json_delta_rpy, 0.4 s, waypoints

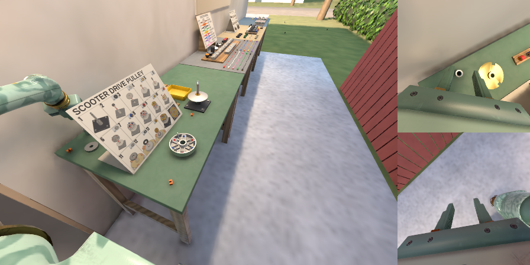R 372 -456 182, -20 -36 -91, -87 50 -1, 46. L 453 725 115, 33 37 -87, 74 -68 0, 42. Base. Camera 149 29 522, 67 25 -70, 35 -94 0

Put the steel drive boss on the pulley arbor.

{"right": {"position": {"x": -0.1, "y": -0.3, "z": -0.1}}, "left": {"position": {"x": -5.3, "y": 3.7, "z": -76.1}, "rotation": {"roll": 0.2, "pitch": -0.3, "yaw": -0.3}}, "base": {"forward": 0.0, "left": -0.1, "turn_left": 0.0}}
